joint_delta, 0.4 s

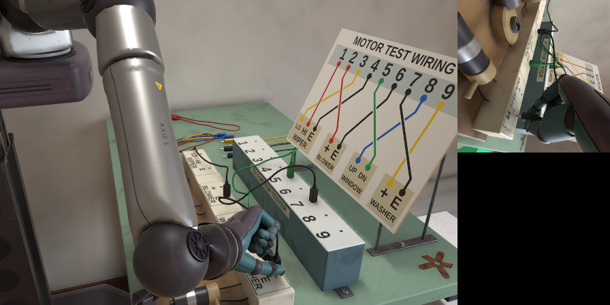R joints 66 88 -27 44 -98 -98 -16, 370 -505 80, 75 -8 -65, 20 97 11, 0, tips 14 37 125, 16 57 126, 7 44 68, -10 41 60, -21 40 55. Torso joints 799. Base. Camera 148 -930 489, 30 85 -43, 94 -33 0

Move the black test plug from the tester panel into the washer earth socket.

R501507500494501503499501t504528488i505472486m500501495r500502497l500501497 B500500500
